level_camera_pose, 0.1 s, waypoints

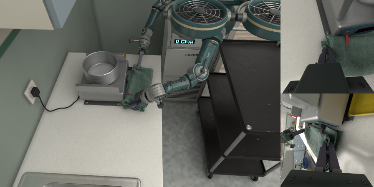R -15 854 867, -23 50 -84, -11 84 53, 6. L -50 857 594, -54 81 24, 22 -14 97, 6. Camera 1796, 0 79 62, 100 0 0
R496714467477550416489584553006 L488714399446581524522486597006

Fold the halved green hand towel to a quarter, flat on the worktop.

R496714467477550417489584553007 L488716399446580524522486597004
